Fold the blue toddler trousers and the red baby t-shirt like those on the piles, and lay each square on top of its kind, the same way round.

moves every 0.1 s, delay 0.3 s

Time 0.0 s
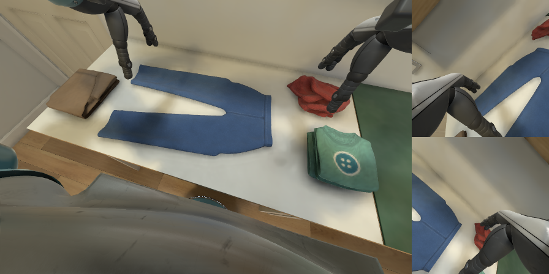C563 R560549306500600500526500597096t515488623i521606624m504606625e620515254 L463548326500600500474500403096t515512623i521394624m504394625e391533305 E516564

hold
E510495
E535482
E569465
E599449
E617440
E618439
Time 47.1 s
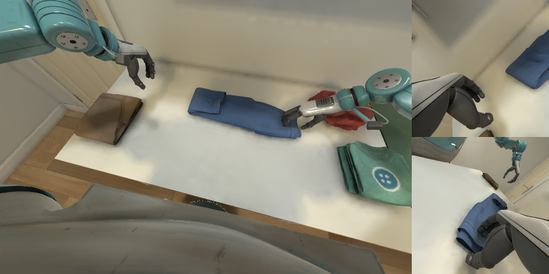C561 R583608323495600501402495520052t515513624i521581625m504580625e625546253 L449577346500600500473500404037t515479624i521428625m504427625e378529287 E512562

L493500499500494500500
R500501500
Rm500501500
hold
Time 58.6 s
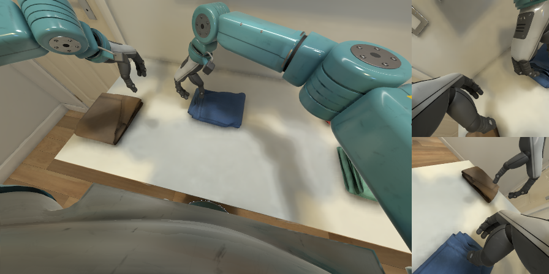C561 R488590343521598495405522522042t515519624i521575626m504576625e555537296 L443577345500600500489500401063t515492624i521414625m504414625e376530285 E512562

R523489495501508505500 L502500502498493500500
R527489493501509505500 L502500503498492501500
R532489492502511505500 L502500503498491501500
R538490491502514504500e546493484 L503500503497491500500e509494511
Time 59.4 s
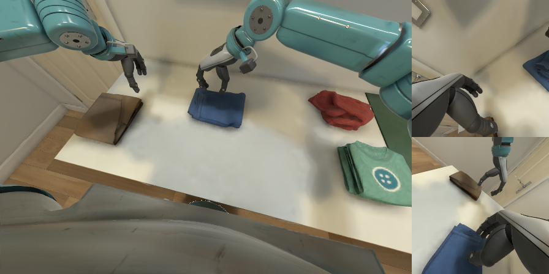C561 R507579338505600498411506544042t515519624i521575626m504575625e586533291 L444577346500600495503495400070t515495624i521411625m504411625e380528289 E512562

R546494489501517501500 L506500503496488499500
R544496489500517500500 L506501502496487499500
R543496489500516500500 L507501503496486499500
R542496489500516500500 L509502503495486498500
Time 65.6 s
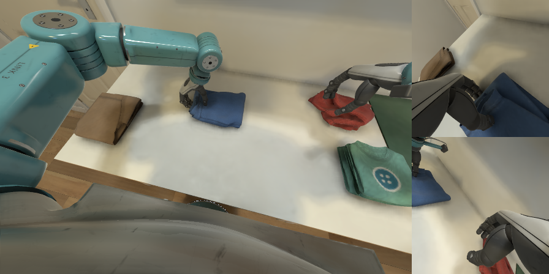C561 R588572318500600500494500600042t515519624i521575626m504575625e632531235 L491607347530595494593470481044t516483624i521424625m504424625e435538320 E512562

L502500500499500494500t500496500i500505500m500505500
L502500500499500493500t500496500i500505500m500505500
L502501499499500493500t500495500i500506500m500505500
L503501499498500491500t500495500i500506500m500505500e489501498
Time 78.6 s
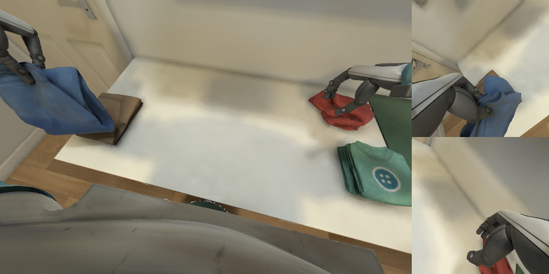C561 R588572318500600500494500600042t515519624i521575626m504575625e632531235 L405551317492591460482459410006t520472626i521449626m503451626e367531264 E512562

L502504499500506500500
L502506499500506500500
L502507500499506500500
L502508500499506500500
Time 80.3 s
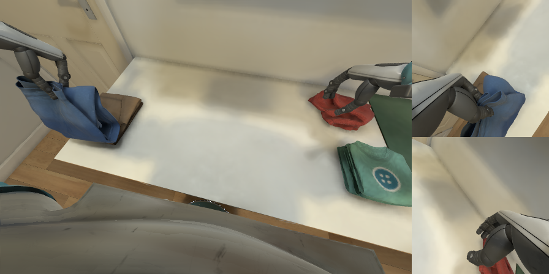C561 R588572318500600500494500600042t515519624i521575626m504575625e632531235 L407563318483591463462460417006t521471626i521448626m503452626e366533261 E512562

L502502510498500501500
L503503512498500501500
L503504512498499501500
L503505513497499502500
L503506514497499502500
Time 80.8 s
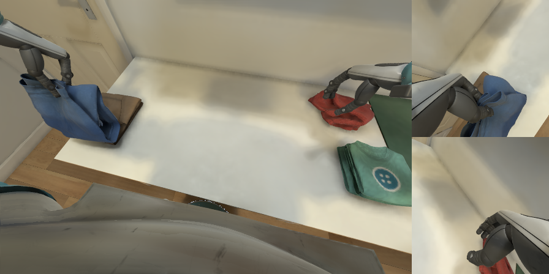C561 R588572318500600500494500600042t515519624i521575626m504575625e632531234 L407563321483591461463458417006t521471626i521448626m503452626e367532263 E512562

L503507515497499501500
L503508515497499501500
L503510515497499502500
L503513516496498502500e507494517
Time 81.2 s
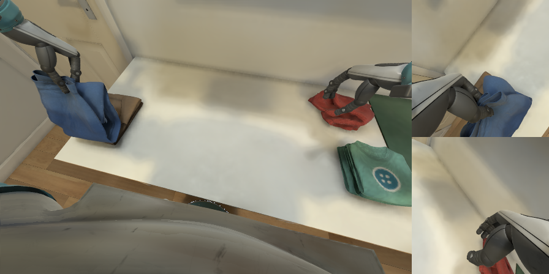C561 R588572318500600500494500600042t515519624i521575626m504575625e632531234 L408566326481589457465454419006t521471626i521448626m503452626e369531269 E512562

L503515516496498502500
L503515515496498502500
L503517514496498501500
L502516513497498501500
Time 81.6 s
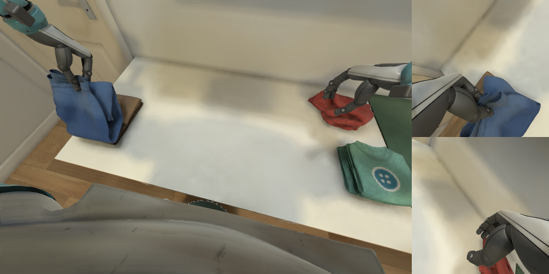C561 R588573318500600500494500600042t515519624i521575626m504575625e632531235 L410571333481586452468448421006t521471626i521448626m503452626e372530277 E512562

L502515511497498501500
L502515510497498501500
L502515509498499501500
L501514508498499501500
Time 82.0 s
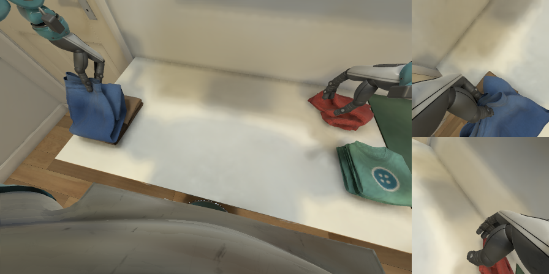C561 R588573318500600500494500600042t515519624i521575626m504575625e632531235 L411578338480583447471444423006t521471626i521448626m503452626e376530283 E512562

L501512506498499501500
L501511505
L501511505499499501500
L501510504
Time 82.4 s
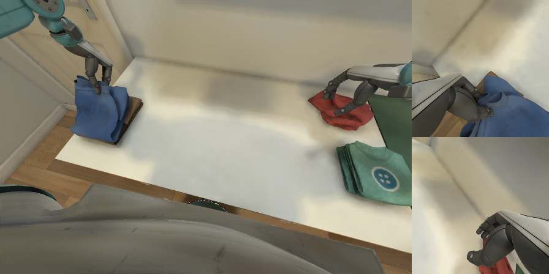C561 R588573318500600500494500600042t515519624i521575626m504575625e632531235 L411584342480580443474440424006t521471626i521448626m503452626e379531288 E512562

L501506502499500500500
hold
hold
L500500500
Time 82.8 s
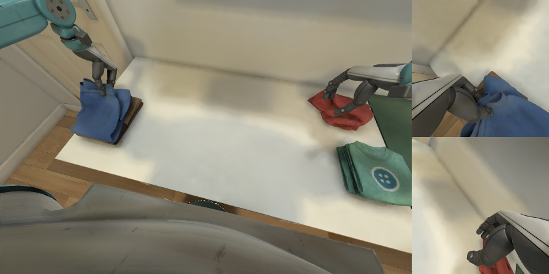C561 R588573318500600500494500600042t515519624i521575626m504575625e632531235 L412588344480579442475439425006t521471626i521448626m503452626e380532291 E512562

hold
L500501500
L500503501499499500500
L500505501
L501507501499499500500
L502509502499499501500e503500504
L502510502498498501500e504500505
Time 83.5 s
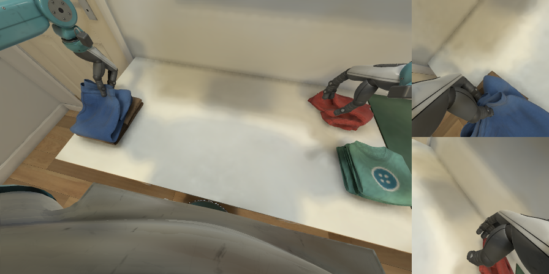C561 R588573318500600500494500600042t515519624i521575626m504575625e632531235 L412589344481579442475438425006t521471626i521448626m503452626e381532291 E512562

L502509502e504500505
L501508502499499500500
L501507501499499500500
hold
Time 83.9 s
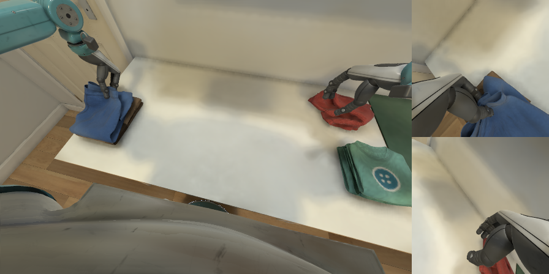C561 R588573318500600500494500600042t515519624i521575626m504575625e632531235 L412592344481578440477437426006t521471626i521448626m503452626e382532292 E512562

L500502500
hold
hold
L500500500t499460483i497525487m502512493
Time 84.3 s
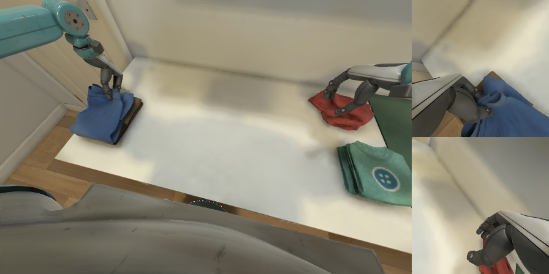C561 R588573318500600500494500600042t515519624i521575626m504575625e632531235 L413595345482577438478436427006t521471626i521448626m503452626e383532294 E512562

L500500501501500500500t497471489i498514493m502503496
L500499501t495493497i500492500m500484501
L500499501501500500500t494509499i501480500m499473502
L500499501501500500500t495513499i501481499m500479499
L501499501501500499500t497514499i501482497m500485497
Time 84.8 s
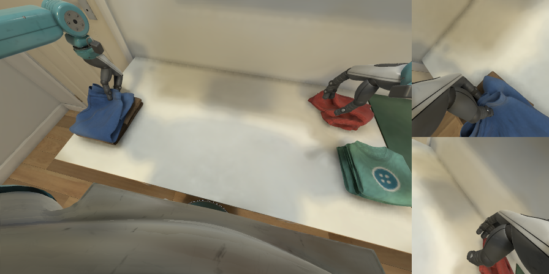C561 R588573318500600500494500600042t515519624i521575626m504575625e632531235 L413595345482577439478436426008t520471625i520446626m505449626e383532294 E512562

L501499501502500499500t499507500i500493499m500496498
L500500502t500501500i500499500
L500500504502500500500
L502499507503500499500
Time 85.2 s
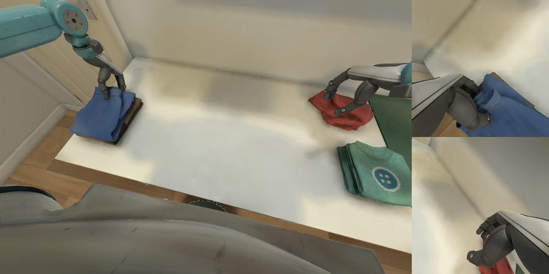C561 R588573318500600500494500600042t515519624i521575626m504575625e632531235 L413594346482578440478438425043t514482624i521424625m504424625e383532293 E512562

L502499508503500499500
L502500508503500499500
L502500508503500499500
L502499508503500499500
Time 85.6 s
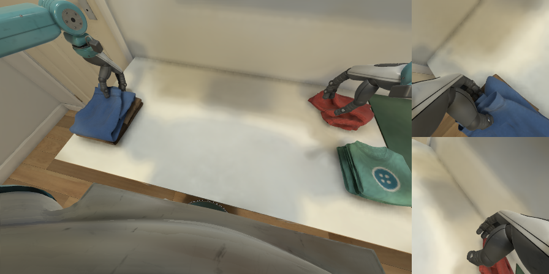C561 R588573318500600500494500600042t515519624i521575626m504575625e632531235 L413594348483581443477441423042t515482624i521425625m504424625e383532293 E512562

L501499508504500499500
L501499508504500499500
L501499508503500499500
L502499508503500499500t501499500
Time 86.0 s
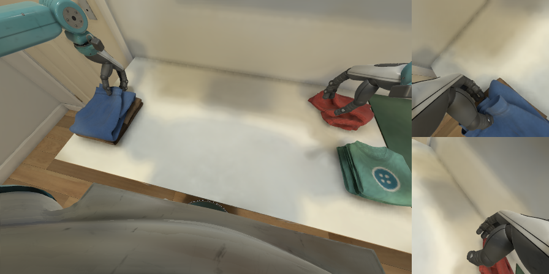C561 R588573318500600500494500600042t515519624i521575626m504575625e632531235 L414594352484583447476444420042t515482624i521425625m504424625e383533294 E512562

L502500508503500499500
L502500508504500499500
L502500508504500499500
L502500508503500499500
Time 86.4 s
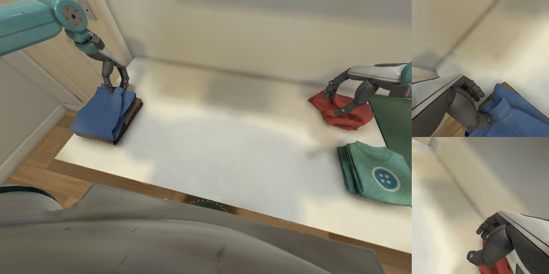C561 R588573318500600500494500600042t515519624i521575626m504575625e632531235 L415594355485586451476449418042t515482624i521425625m504424625e384533295 E512562

L501500505
hold
hold
hold
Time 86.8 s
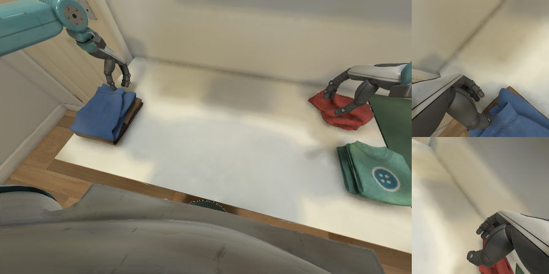C561 R588573318500600500494500600042t515519624i521575626m504575625e632531235 L415594359487588455475453415042t515482624i521425625m504424625e384533295 E512562

L500494501501500500500
L501488503
L501483503502500499500
L501482503502500499500
L500480501502500499500
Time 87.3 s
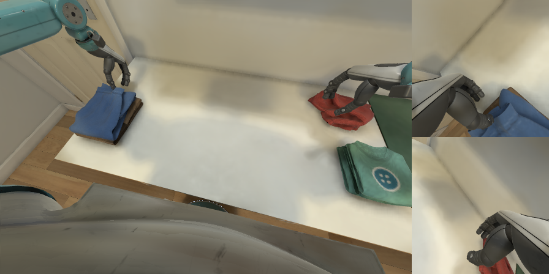C561 R588573318500600500494500600042t515519624i521575626m504575625e632531235 L415592359487589456475454415042t515482624i521425625m504424625e384533295 E512562

L500477500502501499500
L499475498503501499500
L498475496503502500500e496490495
L498475494502504500500
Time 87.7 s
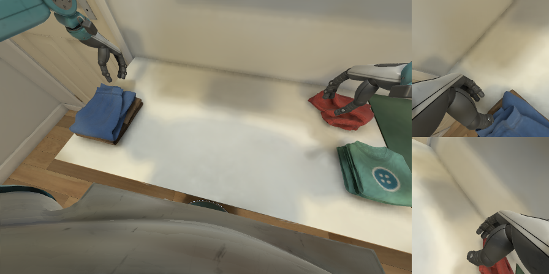C561 R588573318500600500494500600042t515519624i521575626m504575625e632531235 L416584360488590458474456414042t515481624i521425625m504424625e384531295 E512562

L498477493502505499500
L497480492502505499500
L496482492501504499500
L498484492501504499500
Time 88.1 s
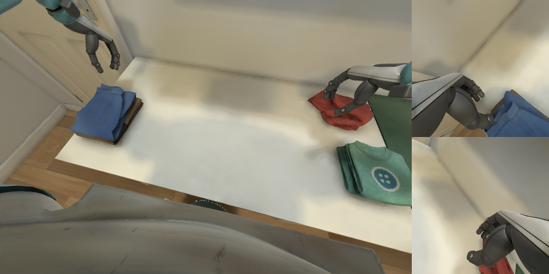C561 R588573318500600500494500600042t515519624i521575626m504575625e632531235 L415574358487592462470460413042t515481624i521425625m504424625e382527292 E512562

L498487492501504500500
L498492495
hold
hold
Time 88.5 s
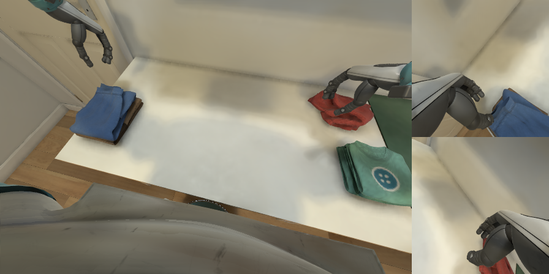C561 R588573318500600500494500600042t515519624i521575626m504575625e632531235 L414567355486593465464463414042t515481624i521425625m504424625e380526289 E512562

hold
R507501502499503499500 L504501498501500499500
R514502503499506499500 L508501495502500499500
R518503504499508500500 L510501494502500499500
R519503504499508500500 L511502493503501498500
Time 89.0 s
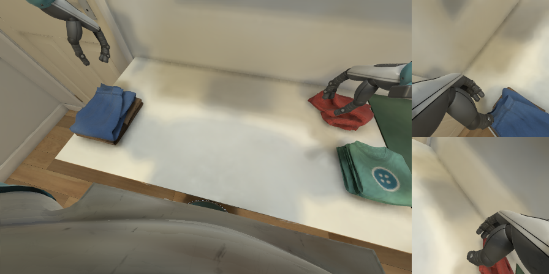C561 R588573318500600500494500600042t515519624i521575626m504575625e632531235 L413565354485593466463463415042t515481624i521425625m504424625e379526288 E512562

R521503505499509500500 L512502493503501498500
R523503506499510500500 L512502492503501498500
R527504507499511500500 L514502491504501498500
R528504507498512500500 L515503490504501498500
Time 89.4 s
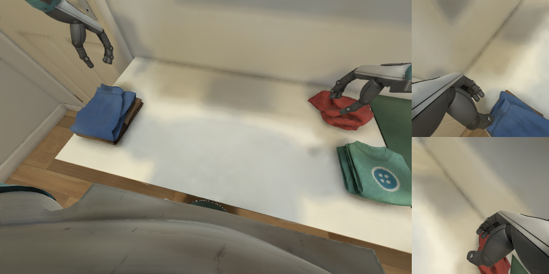C561 R595574320500600498504502600042t515519624i521575626m504575625e632531234 L417566352486594469462466414042t515481624i521425625m504424625e378527286 E512562

R530504507498513500500 L517503490505500498500
R531504508499513500500 L517503490505500498500
R532504507499513500500 L517503489504501497500
R532505507498513501500e499497505 L517503489504501497500
